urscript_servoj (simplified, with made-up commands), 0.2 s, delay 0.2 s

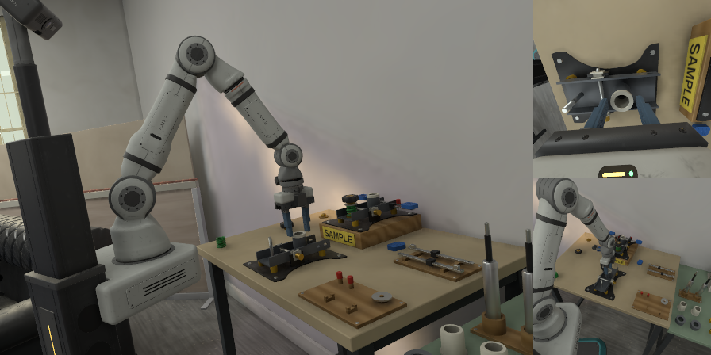R joints 36 28 122 0 30 77, 418 -258 89, 0 0 -100, 92 -39 1, 51. Torso joints 544. Base. Camera -552 -961 417, 77 63 -13, 61 -78 -14
servoj([0.6248, 0.4828, 2.1241, -0.0001, 0.5289, 1.3431])
rq_move(137)
set_torso([0.544])
set_base([0.000, 0.000, 0.0000])

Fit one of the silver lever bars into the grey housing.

servoj([0.6822, 0.4741, 2.0478, 0.0007, 0.6150, 1.2851])
rq_move(200)
